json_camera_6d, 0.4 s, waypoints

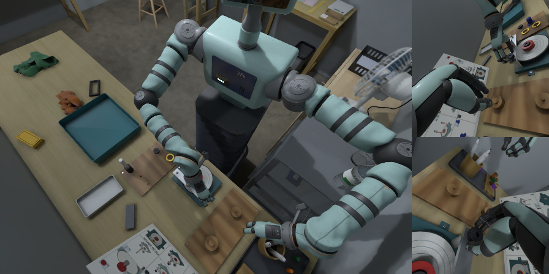R -13 230 731, -5 50 87, 49 77 -41, 31, tips 12 18 104, 18 61 106, 3 61 106. L 149 295 593, -22 45 87, 97 18 16, 9, tips 13 -28 105, 18 -50 106, 3 -50 105. Base. Camera 850, 5 -47 -88
{"right": {"position": [-0.013, 0.230, 0.731], "rotation": [0.868, -0.408, 0.284, 0.495, 0.767, -0.409], "gripper": 0.031, "thumb": [0.012, 0.018, 0.104], "index": [0.018, 0.061, 0.106], "middle": [0.003, 0.061, 0.106]}, "left": {"position": [0.149, 0.295, 0.593], "rotation": [0.084, -0.876, 0.476, 0.971, 0.180, 0.158], "gripper": 0.009, "thumb": [0.013, -0.028, 0.105], "index": [0.018, -0.050, 0.106], "middle": [0.003, -0.050, 0.105]}, "base": [0.000, 0.000, 0.000]}

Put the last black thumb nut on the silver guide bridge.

{"right": {"position": [-0.033, 0.192, 0.705], "rotation": [0.879, -0.389, 0.275, 0.474, 0.777, -0.415], "gripper": 0.050, "thumb": [0.013, 0.008, 0.104], "index": [0.018, 0.070, 0.105], "middle": [0.003, 0.071, 0.106]}, "left": {"position": [0.149, 0.295, 0.593], "rotation": [0.084, -0.875, 0.476, 0.971, 0.180, 0.158], "gripper": 0.009, "thumb": [0.013, -0.029, 0.105], "index": [0.018, -0.050, 0.106], "middle": [0.003, -0.050, 0.105]}, "base": [0.000, 0.000, 0.000]}
